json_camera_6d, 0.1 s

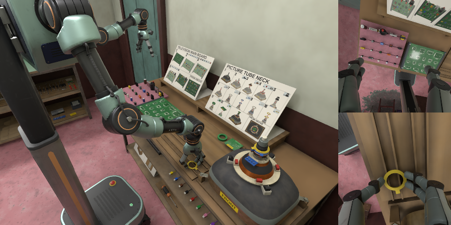R 110 248 940, 5 82 56, 91 -27 32, 41, tips 0 -29 145, 12 28 146, -12 29 146. L -162 -408 1333, 4 83 56, 69 38 -61, 126, tips 0 75 145, 12 -74 147, -12 -74 147. Base. Camera 760, -4 -83 -56
{"right": {"position": [0.110, 0.248, 0.940], "rotation": [-0.416, -0.497, 0.762, 0.908, -0.273, 0.318], "gripper": 0.041, "thumb": [0.000, -0.029, 0.145], "index": [0.012, 0.028, 0.146], "middle": [-0.012, 0.029, 0.146]}, "left": {"position": [-0.162, -0.408, 1.333], "rotation": [0.720, -0.412, 0.558, 0.693, 0.379, -0.613], "gripper": 0.126, "thumb": [0.000, 0.075, 0.145], "index": [0.012, -0.074, 0.147], "middle": [-0.012, -0.074, 0.147]}, "base": [0.000, 0.000, 0.000]}

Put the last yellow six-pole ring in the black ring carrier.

{"right": {"position": [0.109, 0.243, 0.936], "rotation": [-0.415, -0.497, 0.762, 0.909, -0.269, 0.320], "gripper": 0.026, "thumb": [0.000, -0.010, 0.140], "index": [0.012, 0.012, 0.142], "middle": [-0.012, 0.013, 0.142]}, "left": {"position": [-0.162, -0.408, 1.333], "rotation": [0.720, -0.413, 0.558, 0.693, 0.379, -0.614], "gripper": 0.126, "thumb": [0.000, 0.075, 0.145], "index": [0.012, -0.074, 0.147], "middle": [-0.012, -0.074, 0.147]}, "base": [0.000, 0.000, 0.000]}
